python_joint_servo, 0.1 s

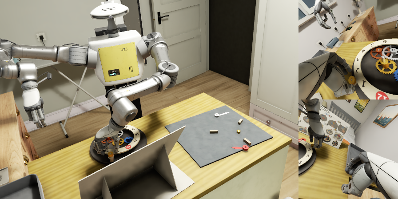R joints 108 107 -106 115 -92 51 -148, 522 -417 209, 0 1 -100, 100 1 0, 38, tips 14 23 134, 26 78 135, 7 78 136, -11 43 71. L joints 82 12 -61 60 103 -71 -50, 664 -161 73, 0 1 -100, 31 95 1, 39, tips 14 -23 134, 25 -78 136, 7 -78 135, -11 -43 71. Torso joints 676. Base. Camera 1544 -124 762, -86 17 -48, 25 96 -11
right.servo_j([1.877, 1.867, -1.854, 2.004, -1.610, 0.882, -2.589])
right.gripper.move(0.038)
right.move_thumb(0.014, 0.023, 0.134)
right.move_index(0.026, 0.078, 0.135)
right.move_middle(0.007, 0.078, 0.136)
right.move_ring(-0.011, 0.043, 0.071)
left.servo_j([1.429, 0.209, -1.062, 1.047, 1.795, -1.240, -0.878])
left.gripper.move(0.039)
left.move_thumb(0.014, -0.023, 0.134)
left.move_index(0.025, -0.078, 0.136)
left.move_middle(0.007, -0.078, 0.135)
left.move_ring(-0.011, -0.043, 0.071)
torso.move(0.676)
base.move(0.000, 0.000, 0.000)

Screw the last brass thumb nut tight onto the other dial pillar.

right.servo_j([1.877, 1.868, -1.854, 2.004, -1.610, 0.881, -2.590])
right.move_middle(0.007, 0.079, 0.136)
right.move_ring(-0.011, 0.043, 0.070)
left.servo_j([1.412, 0.204, -1.066, 1.046, 1.787, -1.232, -0.886])
left.move_ring(-0.011, -0.043, 0.070)
